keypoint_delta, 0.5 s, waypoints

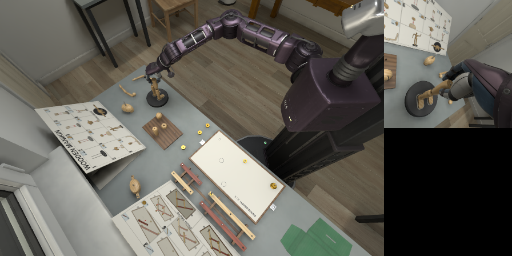R -199 718 630, -9 99 6, -100 -9 -1, 18, tips 13 23 104, 20 53 105, 5 56 105, -8 35 48, -19 35 43. Base. Camera 1606, -2 89 46, 100 2 0

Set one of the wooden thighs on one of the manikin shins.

R500511500485499499515502499t499507498i500497499m500496499r500499501l500500500 B500500500
